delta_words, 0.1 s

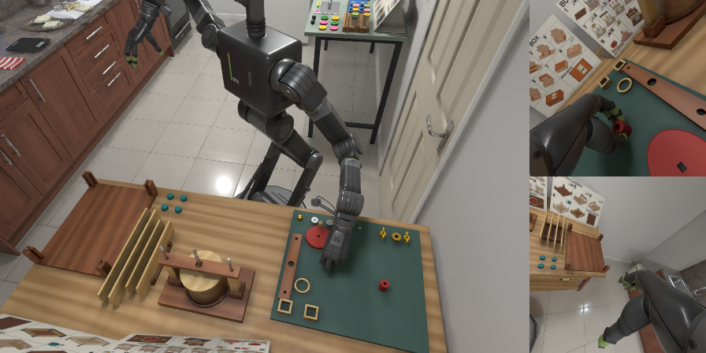R -471 605 1162, 0 100 0, -74 0 -67, 96, tips 15 -12 123, 21 106 124, 4 106 125, -13 107 122, -28 104 102. L 171 1002 520, 1 100 0, 43 0 90, 18, tips 14 -29 124, 24 -62 125, 6 -62 125, -10 -40 59, -21 -40 54. Base. Camera 1042, -3 74 67, 100 4 0

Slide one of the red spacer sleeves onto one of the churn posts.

R tipaway 0 L left 1 up 6 close 15t502489497i499506498m499505498r500499498l500499499 B500500500
